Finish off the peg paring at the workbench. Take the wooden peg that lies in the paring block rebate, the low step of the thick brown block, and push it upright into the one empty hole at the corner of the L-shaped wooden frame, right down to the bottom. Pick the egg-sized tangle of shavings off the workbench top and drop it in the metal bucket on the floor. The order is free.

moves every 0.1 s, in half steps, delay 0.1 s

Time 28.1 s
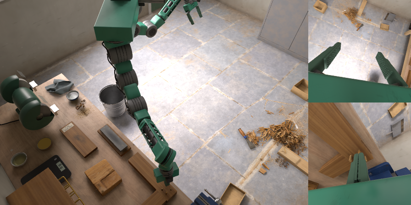C551 R515812363505599486593500536000e476770457 L581775673547582467437505422104e487775648

hold
R491566523
hold
R489566525
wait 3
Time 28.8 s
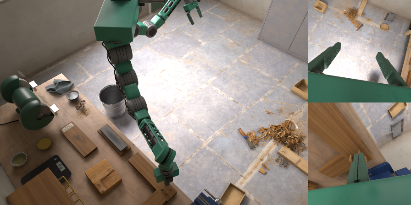C551 R515812363505599486593500536000e475771458 L581775673547582467437505422104e487775648

R489568525
hold
hold
hold
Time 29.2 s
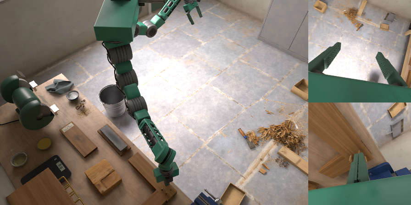C551 R515812363505599486593500536000e475771458 L581775673547582467437505422104e487775648

hold
R489568525
hold
hold
R489568527
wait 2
R489570527
hold
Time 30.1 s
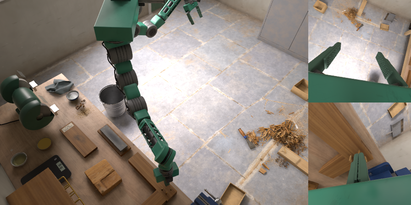C551 R515812363505599486593500536000e475771458 L581775673547582467437505422104e487775648

hold
hold
hold
hold
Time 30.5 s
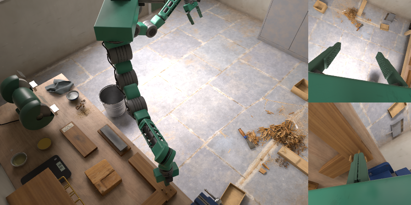C551 R515812363505599486593500536000e475771458 L581775673547582467437505422104e487775648

hold
hold
R489570527
hold
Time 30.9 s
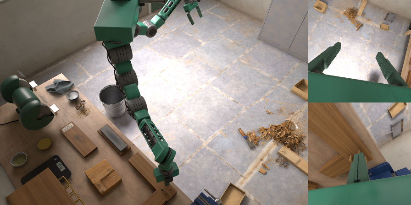C551 R515812363505599486593500536000e475771458 L581775673547582467437505422104e487775648

hold
hold
hold
hold
